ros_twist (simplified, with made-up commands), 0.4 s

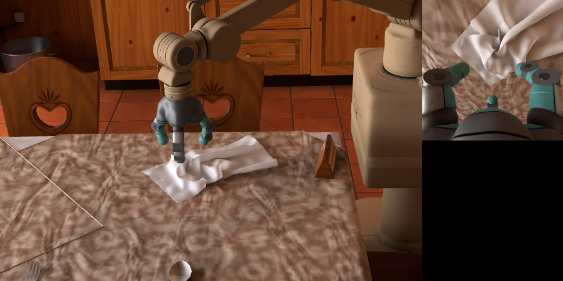R 617 485 866, 1 -2 -100, -86 50 -2, 83, tips 0 -52 120, 45 26 120, -45 26 120. Camera 424 1849 1603, 8 -88 -47, -100 -7 -5

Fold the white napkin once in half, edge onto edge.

twist: {linear: {x: -0.019, y: -0.049, z: -0.064}, angular: {x: 0.02, y: 0.01, z: 0.59}}
gripper: {position: 0.074}
thumb: {thumb_x: 0.000, thumb_y: 0.008, thumb_z: 0.000}
index: {index_x: -0.006, index_y: -0.004, index_z: 0.000}
middle: {middle_x: 0.006, middle_y: -0.003, middle_z: 0.000}
